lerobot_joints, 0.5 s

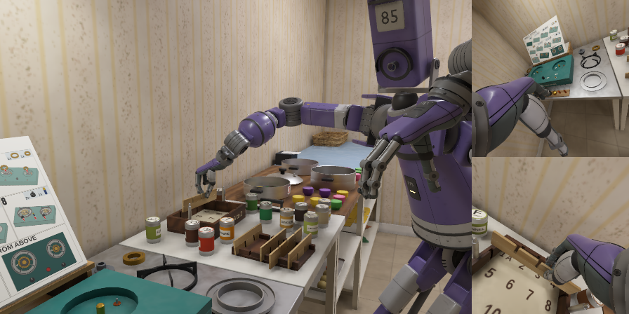R joints 125 47 -118 88 55 -60 91, 638 -301 938, 8 2 -100, 83 -55 5, 0, tips 15 39 124, 24 55 125, 6 54 125, -10 43 56. L joints 28 71 46 117 80 -106 13, 370 442 1146, 0 0 -100, -100 0 0, 96, tips 15 12 123, 21 -106 124, 4 -106 125, -13 -107 122. Torso joints 433. Base. Camera 702 954 1292, -14 -98 -17, -99 14 -1
{"right_j1.pos": 125.3, "right_j2.pos": 47.1, "right_j3.pos": -117.7, "right_j4.pos": 87.7, "right_j5.pos": 54.6, "right_j6.pos": -59.8, "right_j7.pos": 91.3, "right_grip.pos": 0, "right_thumb_x.pos": 15.3, "right_thumb_y.pos": 39.5, "right_thumb_z.pos": 124.2, "right_index_x.pos": 23.9, "right_index_y.pos": 54.7, "right_index_z.pos": 125.1, "right_middle_x.pos": 6.1, "right_middle_y.pos": 54.4, "right_middle_z.pos": 125.4, "right_ring_x.pos": -9.8, "right_ring_y.pos": 42.9, "right_ring_z.pos": 55.9, "left_j1.pos": 28.4, "left_j2.pos": 70.7, "left_j3.pos": 46.1, "left_j4.pos": 117.4, "left_j5.pos": 80.1, "left_j6.pos": -105.9, "left_j7.pos": 13.4, "left_grip.pos": 100, "left_thumb_x.pos": 15.0, "left_thumb_y.pos": 12.0, "left_thumb_z.pos": 123.1, "left_index_x.pos": 21.1, "left_index_y.pos": -105.7, "left_index_z.pos": 124.2, "left_middle_x.pos": 4.0, "left_middle_y.pos": -106.2, "left_middle_z.pos": 125.3, "left_ring_x.pos": -12.6, "left_ring_y.pos": -106.9, "left_ring_z.pos": 121.5, "t1.pos": 432.7, "forward.pos": 0.0, "left.pos": 0.0, "turn_left.pos": 0.0}

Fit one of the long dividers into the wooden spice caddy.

{"right_j1.pos": 124.2, "right_j2.pos": 47.2, "right_j3.pos": -117.5, "right_j4.pos": 87.2, "right_j5.pos": 54.7, "right_j6.pos": -58.5, "right_j7.pos": 90.7, "right_grip.pos": 0, "right_thumb_x.pos": 17.1, "right_thumb_y.pos": 54.7, "right_thumb_z.pos": 118.7, "right_index_x.pos": 22.3, "right_index_y.pos": 48.2, "right_index_z.pos": 122.7, "right_middle_x.pos": 5.4, "right_middle_y.pos": 47.0, "right_middle_z.pos": 121.6, "right_ring_x.pos": -9.8, "right_ring_y.pos": 42.5, "right_ring_z.pos": 56.2, "left_j1.pos": 28.5, "left_j2.pos": 70.7, "left_j3.pos": 46.1, "left_j4.pos": 117.4, "left_j5.pos": 80.1, "left_j6.pos": -105.9, "left_j7.pos": 13.4, "left_grip.pos": 100, "left_thumb_x.pos": 15.0, "left_thumb_y.pos": 12.0, "left_thumb_z.pos": 123.1, "left_index_x.pos": 21.1, "left_index_y.pos": -105.7, "left_index_z.pos": 124.2, "left_middle_x.pos": 4.0, "left_middle_y.pos": -106.2, "left_middle_z.pos": 125.3, "left_ring_x.pos": -12.6, "left_ring_y.pos": -106.9, "left_ring_z.pos": 121.5, "t1.pos": 432.7, "forward.pos": -0.2, "left.pos": -0.1, "turn_left.pos": 0.0}
